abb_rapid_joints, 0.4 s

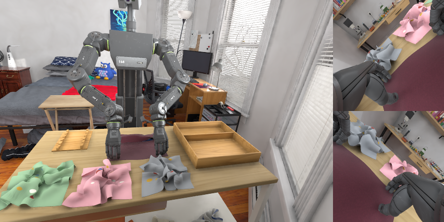R joints 50 19 -76 64 25 -51 60, 605 -92 14, -5 0 -100, 100 0 -5, 36, tips 13 15 104, 18 63 105, 4 63 105, -10 64 102, -23 66 92. L joints 51 19 -77 63 27 -52 59, 608 94 16, -5 1 -100, -100 0 5, 36, tips 13 -15 104, 18 -63 105, 3 -63 105, -10 -65 102, -23 -66 92. Torso joints 822. Base. Camera 1273 -71 499, -89 26 -37, 25 96 8
T_ROB_R: MoveAbsJ [50.0,19.0,-76.0,63.7,25.4,-51.5,59.6], vmax, fine, tool0;
T_ROB_R: g_MoveTo 35.5;
T_ROB_R: Set_thumb [12.7,15.1,104.2];
T_ROB_R: Set_index [17.7,62.9,105.2];
T_ROB_R: Set_middle [3.5,63.5,104.9];
T_ROB_R: Set_ring [-10.5,64.1,102.3];
T_ROB_R: Set_little [-22.9,66.1,91.6];
T_ROB_L: MoveAbsJ [51.1,18.8,-77.1,63.0,26.8,-51.9,59.2], vmax, fine, tool0;
T_ROB_L: g_MoveTo 35.7;
T_ROB_L: Set_thumb [12.6,-15.1,104.2];
T_ROB_L: Set_index [17.6,-63.4,105.1];
T_ROB_L: Set_middle [3.4,-63.4,105.4];
T_ROB_L: Set_ring [-10.5,-64.6,102.3];
T_ROB_L: Set_little [-23.4,-65.8,91.6];
Set_torso [821.5];
Set_base [0.0,0.0,0.0];

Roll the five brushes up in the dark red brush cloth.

T_ROB_R: MoveAbsJ [49.5,18.9,-76.1,63.5,24.3,-50.8,60.3], vmax, fine, tool0;
T_ROB_R: g_MoveTo 36.2;
T_ROB_R: Set_thumb [12.8,14.8,104.2];
T_ROB_R: Set_index [17.8,63.6,105.4];
T_ROB_R: Set_middle [3.6,64.0,105.2];
T_ROB_R: Set_ring [-10.5,63.9,102.3];
T_ROB_L: MoveAbsJ [50.5,18.8,-77.2,63.0,25.2,-50.9,60.3], vmax, fine, tool0;
T_ROB_L: Set_thumb [12.7,-15.1,104.1];
T_ROB_L: Set_index [17.6,-64.0,104.8];
T_ROB_L: Set_middle [3.4,-63.3,105.4];
T_ROB_L: Set_ring [-10.5,-64.4,102.3];
T_ROB_L: Set_little [-23.3,-65.6,91.6];
Set_base [-0.1,0.0,0.0];
